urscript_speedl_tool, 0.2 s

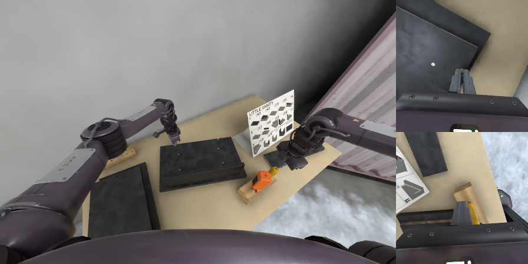R 378 567 276, 0 100 0, 17 0 -98, 0. L -146 670 474, 0 100 1, -50 0 87, 5. Base. Head 0 50. Camera 1502, 0 76 64, 100 0 0

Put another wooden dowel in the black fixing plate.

speedl(in_tool([0.001, -0.007, 0.003, -0.01, -0.01, 0.00]), a=5) # right
rq_move(254) # right
speedl(in_tool([-0.004, 0.007, -0.077, 0.00, 0.01, 0.00]), a=5) # left
rq_move(200) # left
set_base([0.000, 0.000, -0.01])
set_head([0.00, 0.00])
